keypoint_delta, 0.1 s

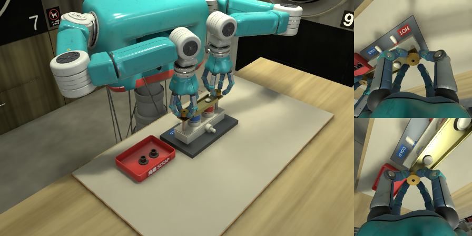R 18 563 819, 0 100 0, 62 0 -78, 24, tips 0 -17 123, 19 0 123, 0 20 122, -18 0 123. L 127 559 935, 1 100 0, 46 0 89, 35, tips 0 24 124, 24 0 123, 0 -24 123, -24 0 124. Base. Camera 1477, 0 58 81, 100 1 0

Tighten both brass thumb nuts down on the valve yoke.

R501499500520501493480501508t500508497i488500494m500488495r514500494 L500494500479501512522501491t500500500i500500500m500500500r500500500 B500500500
